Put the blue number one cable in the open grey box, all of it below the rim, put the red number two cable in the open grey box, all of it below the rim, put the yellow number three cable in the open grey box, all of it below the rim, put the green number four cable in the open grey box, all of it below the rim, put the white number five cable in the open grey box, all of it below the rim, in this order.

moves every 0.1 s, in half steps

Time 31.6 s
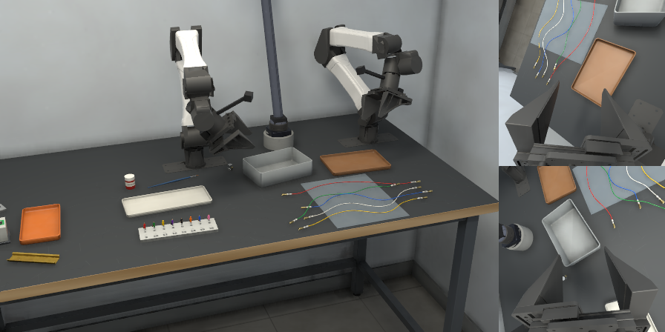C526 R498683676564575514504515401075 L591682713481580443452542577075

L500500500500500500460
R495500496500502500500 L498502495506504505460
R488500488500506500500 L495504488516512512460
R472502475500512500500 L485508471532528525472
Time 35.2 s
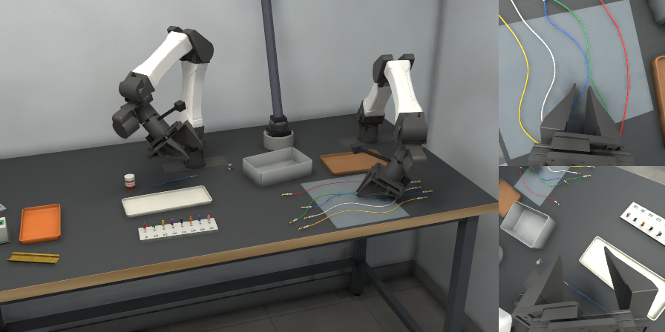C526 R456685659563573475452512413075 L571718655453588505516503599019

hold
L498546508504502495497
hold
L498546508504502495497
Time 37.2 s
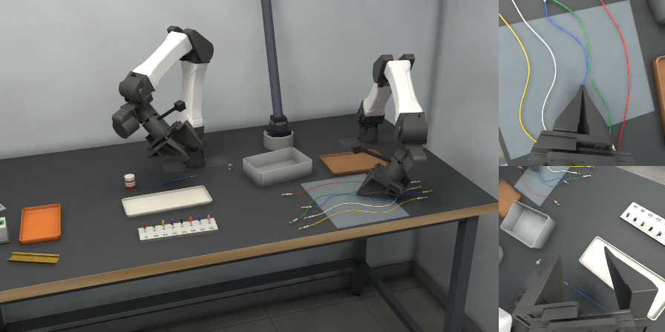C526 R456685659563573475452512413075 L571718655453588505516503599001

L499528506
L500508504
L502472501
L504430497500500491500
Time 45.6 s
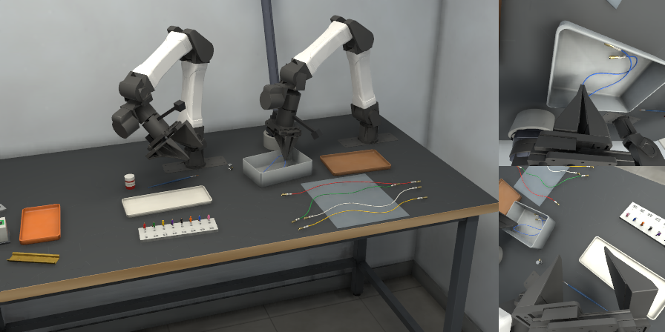C526 R456685659563573475452512413075 L522709702476597500419480446001

L565568499527532482500
L543556499518518486500
hold
hold
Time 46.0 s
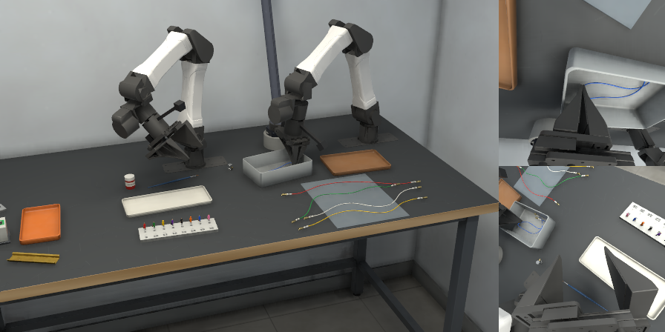C526 R456685659563573475452512413075 L527715701481598508413488452001

hold
hold
hold
hold
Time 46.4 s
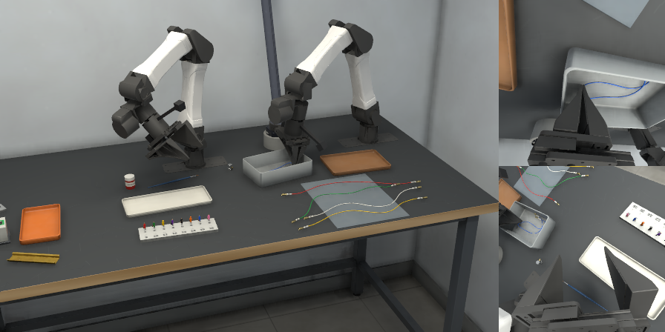C526 R456685659563573475452512413075 L527715701481598509413487453001

hold
hold
hold
hold
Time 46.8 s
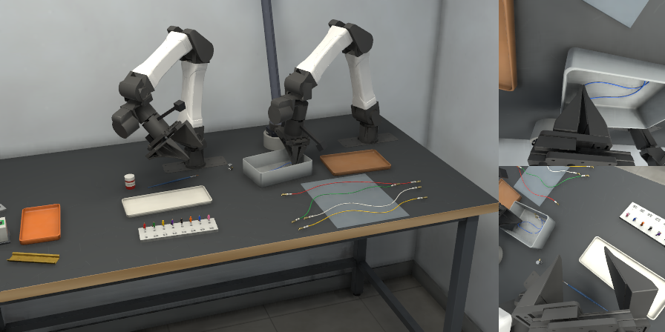C526 R456685659563573475452512413075 L527715701481598509413487453001

hold
hold
L510514507506500496517
L508512506506498496500
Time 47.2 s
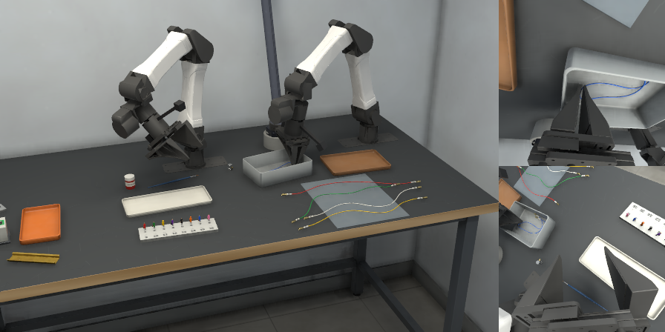C526 R456685659563573475452512413075 L527715701481598509413487453016

L508500506507482499500
L508486506510458503500
L507460504515418510500
L505430503520380519500
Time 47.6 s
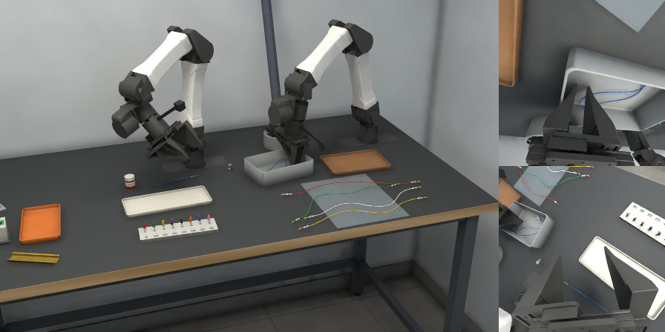C526 R456685659563573475452512413075 L528715701481598509419489442018

L501402498526348528500
L495378493532326536500
L495374491538312541500
L503386490548308539508
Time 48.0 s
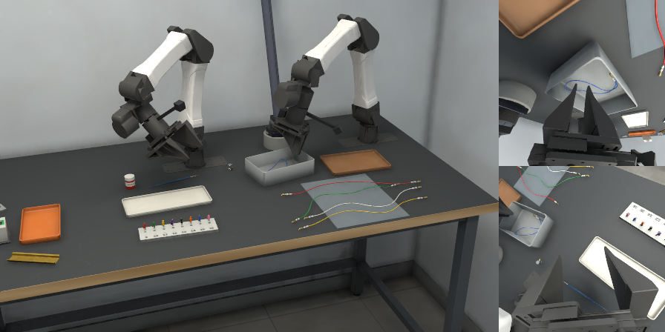C526 R456685659563573475452512413075 L529703699465594500473490404018

L512410490558306537500
L520430487566308534500
L525446481570308534500
L533458474573310533500
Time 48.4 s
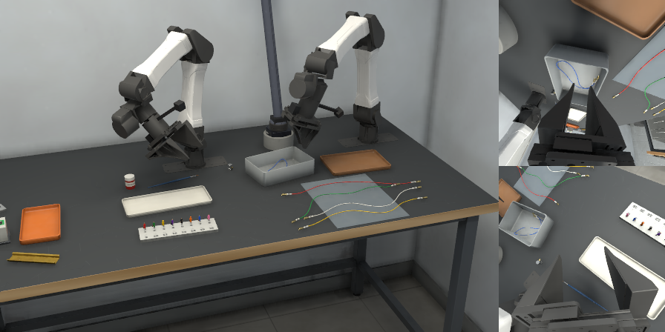C526 R456685659563573475452512413075 L534696697458590491548514414026

L538468467574312532500
L544480464576314531500
L549494464579316530500
L554506466582318529500
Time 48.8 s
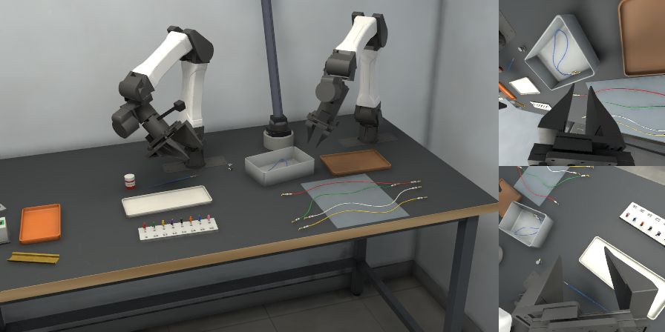C526 R456685659563573475452512413075 L542694691458589485590538479026

L554508466582318529500
L554506462582318529500
L555504456579318530500
L557504452578318532500
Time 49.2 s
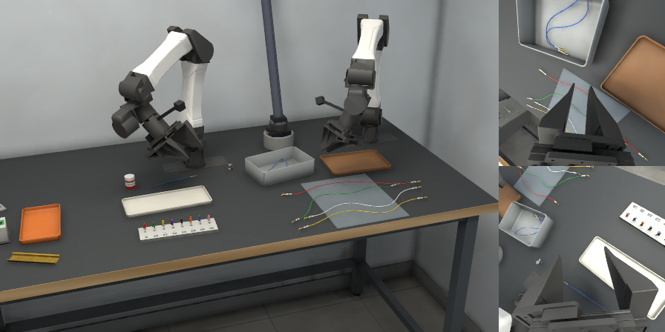C526 R456685659563573475452512413075 L551697687462591485572540557026

L557510452580318532500
L554516453578322532500
L550530458569338532500
L543542461557360528500
